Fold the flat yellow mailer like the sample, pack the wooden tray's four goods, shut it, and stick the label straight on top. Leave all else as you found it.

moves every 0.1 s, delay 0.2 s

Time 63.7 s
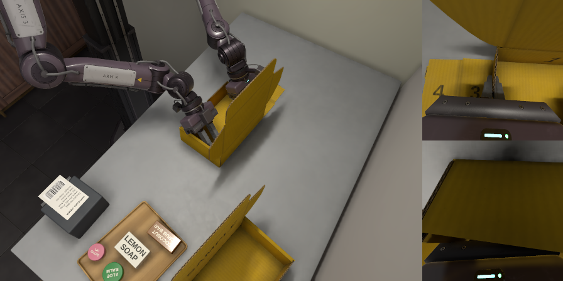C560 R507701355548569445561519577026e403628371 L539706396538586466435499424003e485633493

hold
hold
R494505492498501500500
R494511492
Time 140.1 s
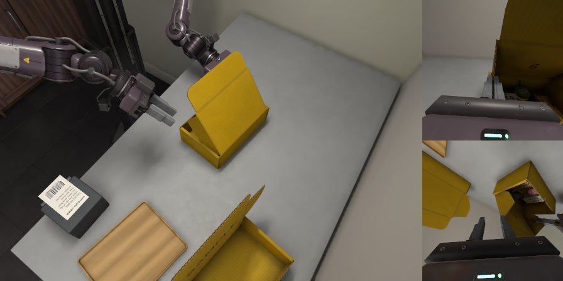C560 R480654351577559477498539592034e353592356 L530680399574514434434500425003e487630506

R527478510486480506500
R527482514486480505500
R526489519486480505500
R525495525487481505500
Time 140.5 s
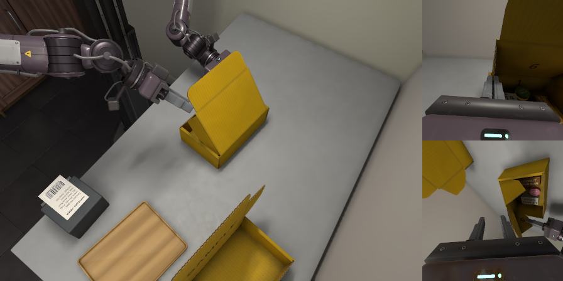C560 R491644354578562488468556576034e359593349 L530680399574514434434500425003e487630506

R524502532489485505500
R522506534492489503500
R514504523496494501500
hold
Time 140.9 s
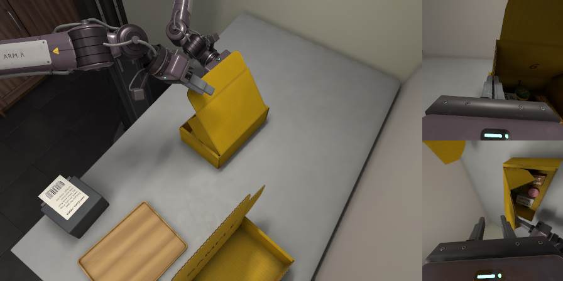C560 R502644365575566496446565554034e373604348 L530680399574514434434500425003e487630506

R499500502
hold
R498500502
R493504505
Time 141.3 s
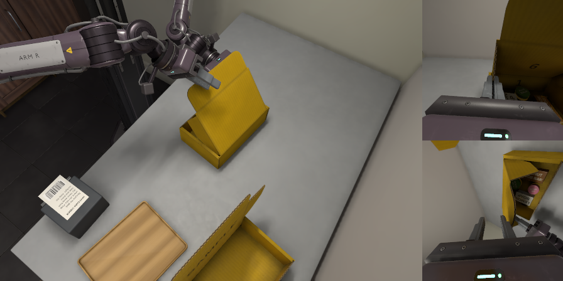C560 R504644369575566497444566551034e377609350 L530680399574514434434500425003e487630506

R488510510500501500500
R487515512501501502500
R488518511503500503500
R493522507504500505500
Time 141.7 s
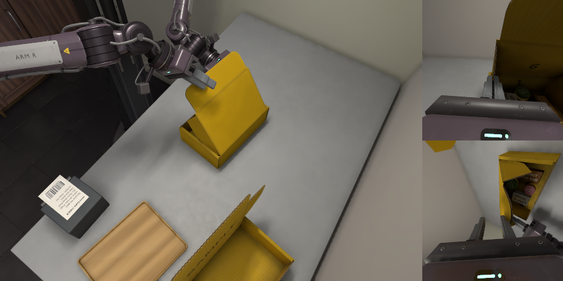C560 R502647371575566496445566551034e374608351 L530680399574514434434500425003e487630506

R498527503505500507500 L501498500500499501504
R504526497506500508500 L500499500500500501500
R507522493506500507500
R508518493504500505500
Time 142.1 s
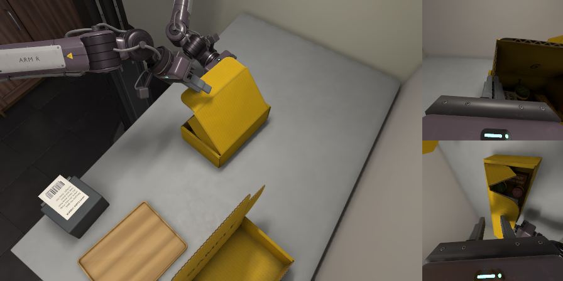C560 R499656374570572502440557555034e374609352 L530681399575514435434500425003e487630505

R507517495502500503500
R505516496
R505515495
R507515494
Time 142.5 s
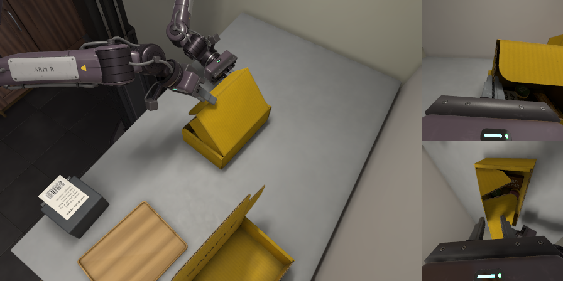C560 R502662371565576506436550558034e380613352 L531681399575515435434501424003e487630505

R507516494
R504512496
R500509499501501501497
R499506501
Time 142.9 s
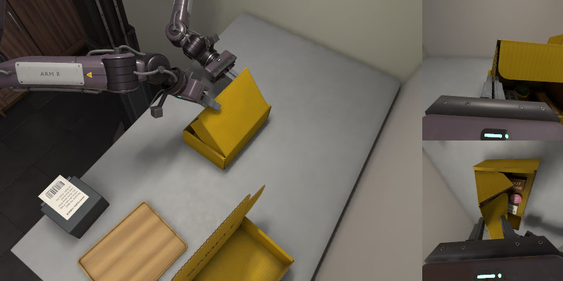C560 R505667368566575505437551558036e382614353 L531681399575514436435501424003e487630505

R498505501500500502500
hold
hold
hold
